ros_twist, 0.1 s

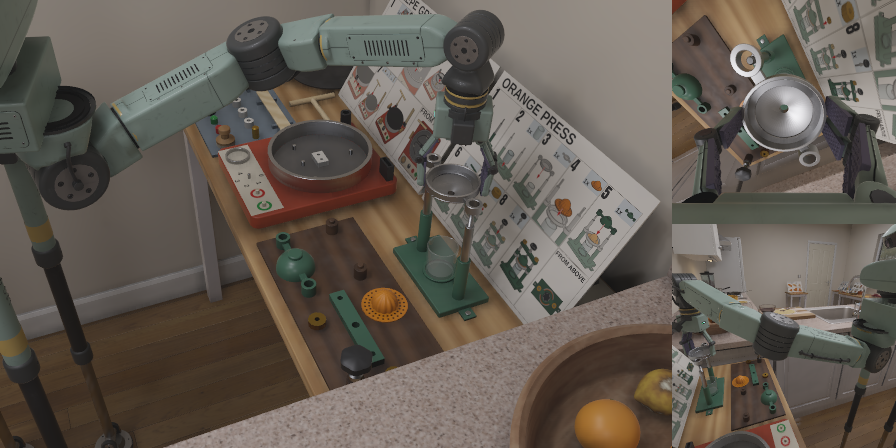R 841 -72 221, -1 0 -100, 97 -24 -1, 89. Base. Camera 529 -994 947, 10 75 -65, 99 -12 1

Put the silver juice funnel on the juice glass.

twist: {linear: {x: 0.004, y: -0.007, z: -0.019}, angular: {x: 0.00, y: 0.00, z: 0.00}}
gripper: {position: 0.081}
cmd_vel: {linear: {x: 0.000, y: 0.000}, angular: {z: 0.00}}
